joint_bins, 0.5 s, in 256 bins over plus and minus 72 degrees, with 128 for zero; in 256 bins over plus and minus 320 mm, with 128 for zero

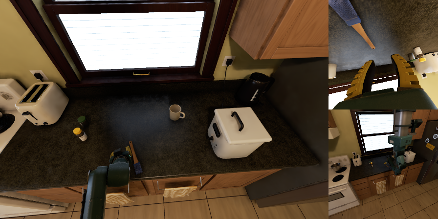R joints -74 -32 42 96 15 -63 160, 121 410 118, -4 71 -71, -100 -6 0, 44. Torso joints 503. Base. Camera 227 73 767, 23 61 -75, 94 -35 0

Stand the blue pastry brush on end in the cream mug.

128 128 128 128 128 128 128 120 128 154 121 130
